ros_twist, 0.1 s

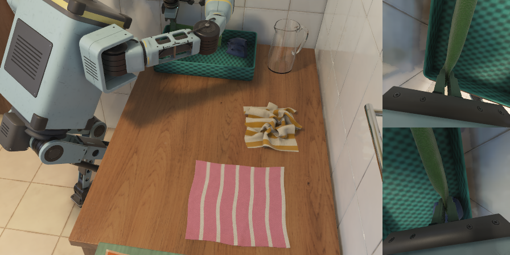R 695 -174 108, 19 14 -97, 79 57 23, 7. L 566 -5 113, 19 14 -97, -78 -57 -24, 8. Base. Camera -504 -1207 1021, 50 51 -70, 71 -70 0

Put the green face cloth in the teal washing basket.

right_twist: {linear: {x: -0.128, y: -0.090, z: -0.079}, angular: {x: 0.00, y: 0.00, z: 0.00}}
right_gripper: {position: 0.004}
left_twist: {linear: {x: -0.124, y: -0.091, z: -0.081}, angular: {x: 0.02, y: -0.01, z: 0.02}}
left_gripper: {position: 0.005}
cmd_vel: {linear: {x: 0.000, y: 0.000}, angular: {z: 0.00}}
